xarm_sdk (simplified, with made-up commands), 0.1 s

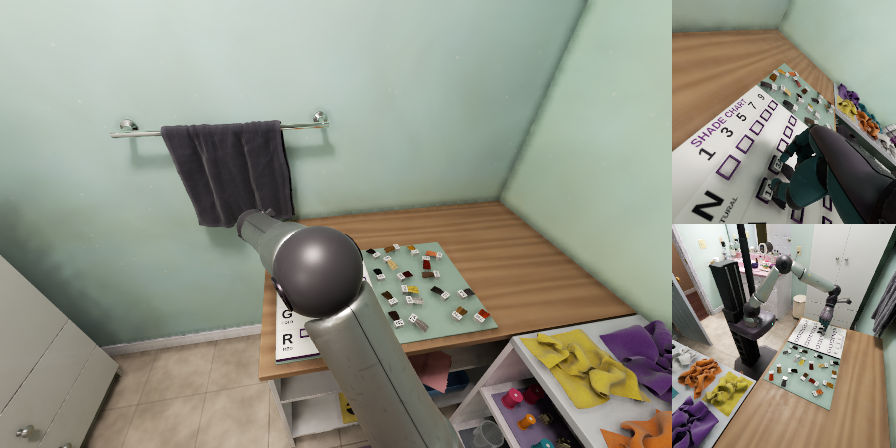R 537 188 68, 0 0 -100, 10 -99 0, 14, tips 14 26 123, 15 67 125, 6 44 65, -10 41 58, -21 41 52. Base. Camera 29 149 639, 79 -6 -61, -7 -100 0
arm.set_servo_cartesian([537.3, 187.5, 67.6, 179.8, 0.0, 6.0])
arm.set_gripper_position(121)
arm.move_thumb(14.2, 26.5, 123.4)
arm.move_index(15.4, 66.7, 124.6)
arm.move_middle(6.5, 43.5, 65.3)
arm.move_ring(-9.6, 41.5, 57.5)
arm.move_little(-21.4, 40.5, 51.9)
base.move(0.0, 0.0, 0.0)

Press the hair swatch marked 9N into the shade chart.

arm.set_servo_cartesian([562.8, 114.2, 74.8, 179.8, 0.1, 12.0])
arm.set_gripper_position(138)
arm.move_thumb(14.6, 24.8, 124.3)
arm.move_index(15.4, 68.7, 125.6)
arm.move_middle(6.5, 43.5, 71.3)
arm.move_ring(-9.7, 40.6, 62.2)
arm.move_little(-21.5, 39.6, 56.0)
base.move(-0.1, 0.1, 0.0)
